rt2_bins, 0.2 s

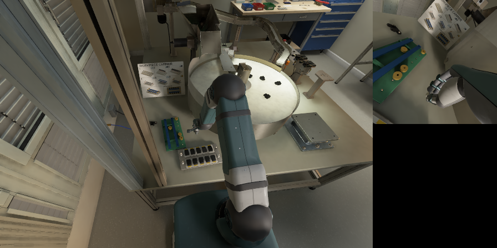R 594 51 94, -6 0 -100, 100 6 -6, 4, tips 15 36 125, 25 55 126, 7 56 125. Base. Camera 15 167 919, 62 -5 -79, -8 -100 0

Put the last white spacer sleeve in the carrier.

0 105 99 132 128 124 115 255 128 127 128 127 128 127 128 128 128 128 128 128
